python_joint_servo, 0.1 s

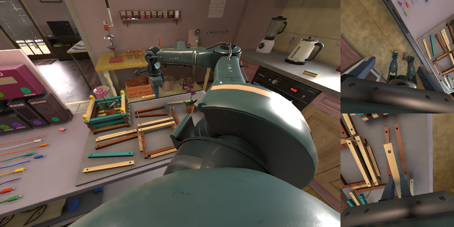R joints 114 79 -118 89 -85 85 -40, 425 -503 146, 0 0 -100, 75 -66 0, 15. L joints 144 37 -112 99 -47 97 -124, 385 160 405, 0 0 -100, 0 -100 0, 110. Torso joints 430. Base. Head -59 43. Camera 72 -71 513, 38 -63 -68, -86 -52 0
right.servo_j([1.987, 1.372, -2.064, 1.552, -1.491, 1.484, -0.699])
right.gripper.move(0.015)
left.servo_j([2.515, 0.638, -1.953, 1.721, -0.820, 1.699, -2.157])
left.gripper.move(0.110)
torso.move(0.430)
base.move(0.000, 0.000, 0.000)
head.move(-1.026, 0.750)

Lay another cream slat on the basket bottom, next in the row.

right.servo_j([2.007, 1.407, -2.028, 1.745, -1.510, 1.530, -0.525])
right.gripper.move(0.000)
